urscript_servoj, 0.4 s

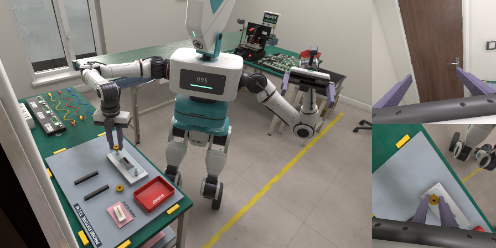R joints 87 60 -79 109 -88 99 -142, 432 -293 77, 0 0 -100, -17 99 0, 27. L joints 19 54 60 144 -96 90 21, 371 363 405, 98 -20 -7, -19 -98 2, 128. Torso joints 269. Base. Camera 1069 112 716, -80 -15 -58, -23 97 7
servoj([1.5209, 1.0541, -1.3701, 1.8965, -1.5437, 1.7281, -2.4717]) # right
rq_move(201) # right
servoj([0.3305, 0.9401, 1.0413, 2.5130, -1.6832, 1.5742, 0.3731]) # left
rq_move(0) # left
set_torso([0.269])
set_base([0.000, 0.000, 0.0000])

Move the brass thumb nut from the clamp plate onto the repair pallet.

servoj([1.5254, 1.0535, -1.3649, 1.8951, -1.5386, 1.7361, -2.5044]) # right
rq_move(221) # right
set_base([0.000, 0.000, 0.0001])
